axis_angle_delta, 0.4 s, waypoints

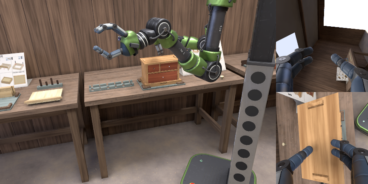R 549 -266 1073, -8 -43 -90, -63 72 -29, 40, tips 0 -29 145, 12 28 147, -12 28 147. L 384 669 1353, 56 79 26, 15 21 -97, 40, tips 0 29 145, 12 -28 147, -12 -28 147. Base. Camera -71 1259 1489, 43 -80 -41, -89 -45 -5

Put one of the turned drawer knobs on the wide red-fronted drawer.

right position: 0.6 -0.4 -0.4; rotation: 0.65 0.64 -0.40 0.4; thumb: 0.0 -0.1 0.0; index: 0.0 0.0 0.0; middle: 0.0 0.0 0.0
left position: 0.7 -0.5 0.0; rotation: 0.51 0.86 0.11 0.3; thumb: 0.0 0.0 0.0; index: 0.0 0.0 0.0; middle: 0.0 0.0 0.0
base: 7.7 -5.8 -0.2
